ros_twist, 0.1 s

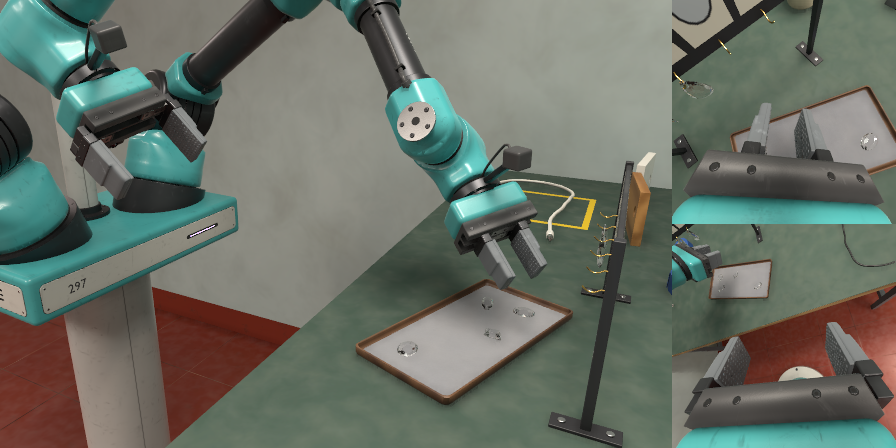R 439 -234 234, 71 8 -69, -7 -98 -19, 94. L 787 -8 96, 65 -42 -63, -68 -70 -23, 32. Camera 902 -656 377, -47 82 -34, 87 49 0

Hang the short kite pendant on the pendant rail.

right_twist: {linear: {x: 0.000, y: 0.000, z: 0.000}, angular: {x: 0.00, y: 0.00, z: 0.00}}
right_gripper: {position: 0.094}
left_twist: {linear: {x: -0.024, y: -0.032, z: -0.048}, angular: {x: 0.15, y: 0.46, z: -0.53}}
left_gripper: {position: 0.032}
